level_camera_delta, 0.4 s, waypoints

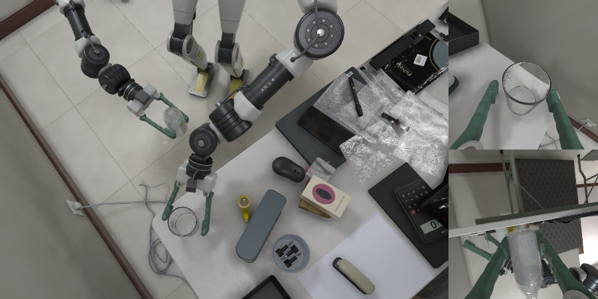R -211 960 407, 79 21 -58, 59 0 81, 49. L -172 943 111, -29 58 -76, -93 0 36, 102. Camera 985, -7 94 32, 100 7 0

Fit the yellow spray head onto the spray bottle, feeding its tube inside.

R500500500500500500497 L503492509
